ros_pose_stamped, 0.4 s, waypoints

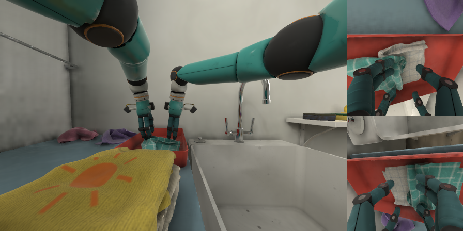R 696 -26 61, 29 10 -95, -95 14 -28, 45, tips 0 -32 146, 12 30 147, -12 31 147. L 705 72 61, 25 -17 -95, 96 -11 27, 46, tips 0 32 145, 12 -31 146, -12 -31 146. Base. Head -3 3. Camera 195 -5 161, 100 -5 -5, -5 -100 0
right_pose: {position: {x: 0.6956, y: -0.0260, z: 0.0614}, orientation: {x: -0.654, y: 0.740, z: -0.058, w: 0.145}}
right_gripper: {position: 0.0455}
right_thumb: {thumb_x: 0.0000, thumb_y: -0.0320, thumb_z: 0.1456}
right_index: {index_x: 0.0115, index_y: 0.0303, index_z: 0.1466}
right_middle: {middle_x: -0.0115, middle_y: 0.0308, middle_z: 0.1466}
left_pose: {position: {x: 0.7048, y: 0.0723, z: 0.0609}, orientation: {x: 0.744, y: 0.650, z: 0.038, w: 0.148}}
left_gripper: {position: 0.0457}
left_thumb: {thumb_x: 0.0000, thumb_y: 0.0320, thumb_z: 0.1452}
left_index: {index_x: 0.0115, index_y: -0.0309, index_z: 0.1464}
left_middle: {middle_x: -0.0115, middle_y: -0.0308, middle_z: 0.1462}
base: {forward: 0.0000, left: 0.0000, turn_left: 0.000}
head: {pan: -0.051, tilt: 0.050}

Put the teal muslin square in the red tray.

right_pose: {position: {x: 0.6942, y: -0.0254, z: 0.0966}, orientation: {x: -0.653, y: 0.737, z: -0.071, w: 0.159}}
right_gripper: {position: 0.0452}
right_thumb: {thumb_x: 0.0000, thumb_y: -0.0318, thumb_z: 0.1455}
right_index: {index_x: 0.0115, index_y: 0.0300, index_z: 0.1466}
right_middle: {middle_x: -0.0115, middle_y: 0.0313, middle_z: 0.1470}
left_pose: {position: {x: 0.7041, y: 0.0724, z: 0.0958}, orientation: {x: 0.739, y: 0.651, z: 0.051, w: 0.165}}
left_gripper: {position: 0.0459}
left_thumb: {thumb_x: 0.0000, thumb_y: 0.0321, thumb_z: 0.1449}
left_index: {index_x: 0.0115, index_y: -0.0310, index_z: 0.1463}
left_middle: {middle_x: -0.0115, middle_y: -0.0317, middle_z: 0.1467}
base: {forward: 0.0000, left: 0.0001, turn_left: 0.000}
head: {pan: -0.049, tilt: 0.051}
